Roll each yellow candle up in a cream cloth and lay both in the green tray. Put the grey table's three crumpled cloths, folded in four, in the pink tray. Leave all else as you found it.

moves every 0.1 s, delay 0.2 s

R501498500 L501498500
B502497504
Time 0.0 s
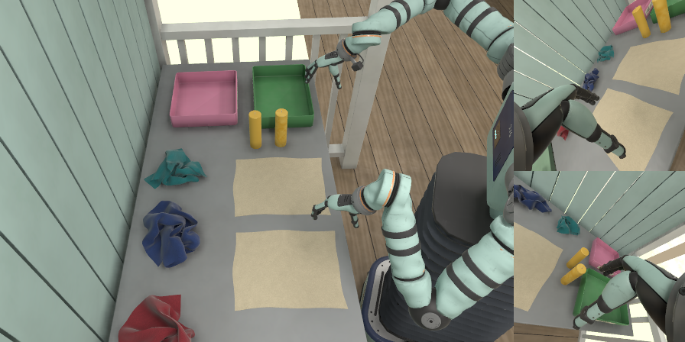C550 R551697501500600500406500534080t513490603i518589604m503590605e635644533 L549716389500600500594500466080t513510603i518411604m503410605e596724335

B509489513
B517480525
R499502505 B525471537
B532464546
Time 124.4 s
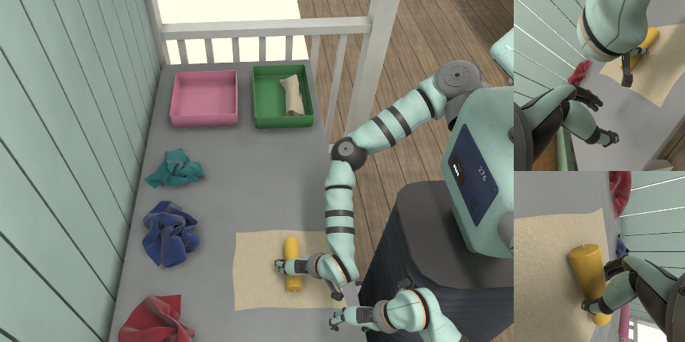C550 R524764383496581558400498497042t513511605i518566605m503567605e560696425 L554745333496600501599504485051t512493605i518429605m503429606e629719277

hold
hold
hold
hold
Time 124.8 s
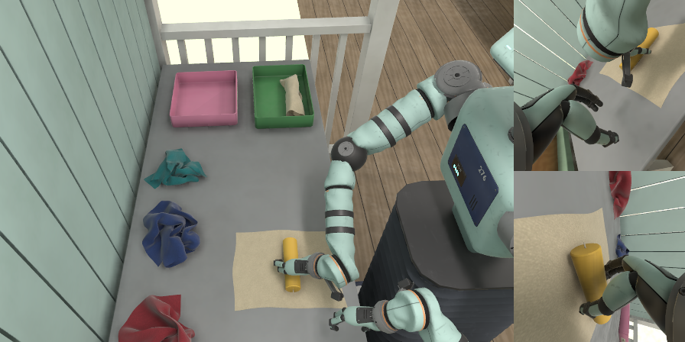C550 R524764383496581558400498497054t513506605i518572605m503572605e560696425 L554745333496600501599504485051t512493605i518429605m503429606e629719277

hold
R501490501498500500500 L500501506
R501482502496499499500 L499504512
R500476503494499499500e488485516 L497507519500499500500
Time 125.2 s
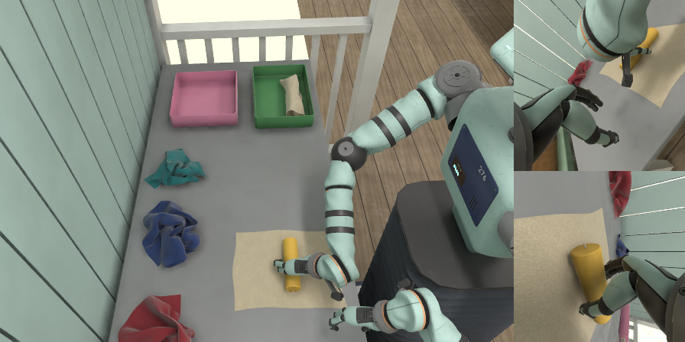C550 R524762383496582557400498496054t513506605i518572605m503573605e559695426 L554746334496600501599504485051t512493605i518429605m503429606e629720278

R501473503492499499500 L496509524500498499500
R503480504490498498500 L496509526500497499500
R506489507489498498500 L497509526500497499500
R514496517487499499500 L497509525499498499500
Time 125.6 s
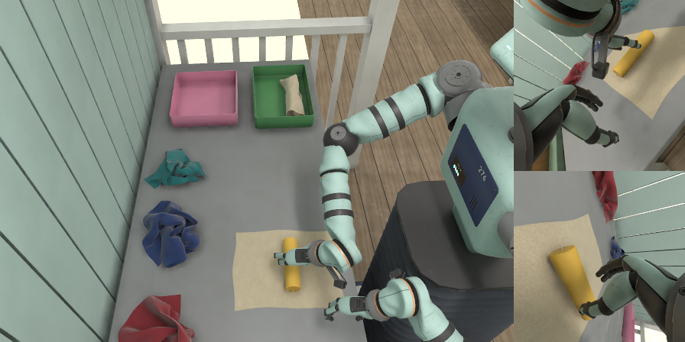C550 R524753383497589546400500494054t513506605i518572605m503573605e554689436 L552750344498600501599502488051t512493605i518429605m503429606e625727288

R524499528486499499500 L498510522499498500500
R531500535485498498500 L498509518500498500500
R533502537485498498500 L499508515
R530503532486499498500 L499508512500499500500
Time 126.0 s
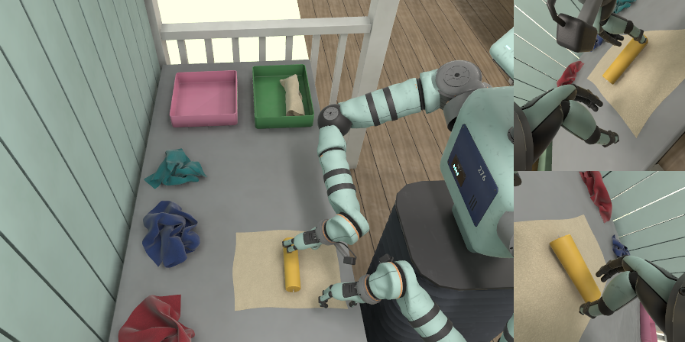C550 R534753393497597526400500491054t513506605i518572605m503573605e553690456 L550755353499600500600501491051t512493605i518429605m503429606e622732297

R524504526487499499500e514501542 L499509510
R518508519491499499500 L499509509
R514511513495499499500 L499508508
R512515510496499499500 L499508506e495499501
